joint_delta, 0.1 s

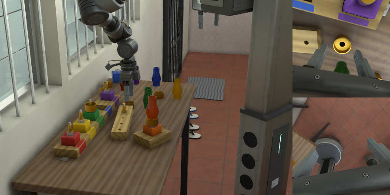R joints 91 46 -111 96 -70 -1 139, 516 -367 1057, 0 0 -100, 0 -100 0, 110. L joints 60 35 -106 95 -58 -26 4, 406 255 857, -1 0 -100, 61 -79 -1, 60. Torso joints 945. Base. Camera -908 1288 1511, 70 -61 -37, -65 -76 -1

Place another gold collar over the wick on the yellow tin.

L488496502486514493506500 B500500500
